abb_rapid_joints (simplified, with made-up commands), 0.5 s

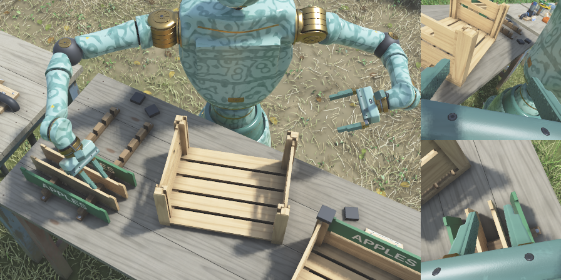R joints 101 78 -95 84 -82 74 -75, 534 -444 169, 35 46 -82, 79 -61 -1, 37. L joints -13 62 31 114 -73 101 -97, 343 310 230, 4 -95 -31, -99 -8 11, 110. Torso joints 284. Base. Camera 1354 -89 1553, -57 0 -82, 2 100 -2
T_ROB_R: MoveAbsJ [100.5,77.9,-95.3,83.8,-81.7,74.4,-74.9], v10, fine, tool0;
T_ROB_R: g_MoveTo 36.6;
T_ROB_L: MoveAbsJ [-13.3,62.4,30.8,114.5,-73.2,101.2,-97.4], v10, fine, tool0;
T_ROB_L: g_MoveTo 110.0;
Set_torso [284.1];
Set_base [0.0,0.0,0.0];

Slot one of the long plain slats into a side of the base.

T_ROB_R: MoveAbsJ [98.1,77.7,-95.8,75.3,-78.4,81.6,-93.5], v100, fine, tool0;
